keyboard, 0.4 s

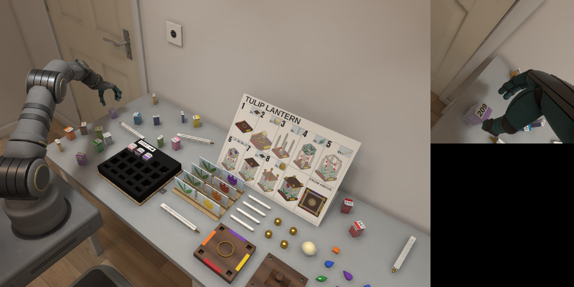R -424 736 1118, 0 100 0, 66 0 75, 49, tips 13 9 104, 17 70 106, 3 70 105. Base. Camera 1627, 3 65 76, 100 -5 0

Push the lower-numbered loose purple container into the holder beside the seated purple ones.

> f30 s1 x15 thumb 0 3 0 index 0 -5 0 middle 0 -5 0
